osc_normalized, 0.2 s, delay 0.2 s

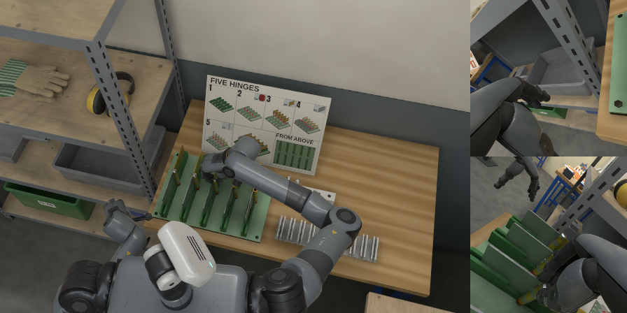R 532 12 119, 0 0 -100, 16 99 0, 9, tips 17 33 123, 24 57 124, 6 59 125, -13 40 64. L 385 294 56, 0 0 -100, -82 -57 0, 96, tips 17 13 122, 29 -106 123, 6 -107 125, -18 -107 121. Base. Camera -193 -179 1537, 50 8 -86, 11 -99 -3

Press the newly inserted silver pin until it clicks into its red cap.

[0.002, 0.002, 0.016, 0.000, 0.000, 0.000, 0.99, 0.000, 0.000, 0.000, 0.000, 0.000, 0.000, 0.000, 0.000, 0.000, 0.000, 0.007, -0.004, 0.000, 0.000, 0.000, 0.000, 0.000, 0.000, -1.00, 0.000, 0.000, 0.000, 0.000, 0.000, 0.000, 0.000, 0.000, 0.000, 0.000, 0.000, 0.000, 0.000, 0.000, 0.000]
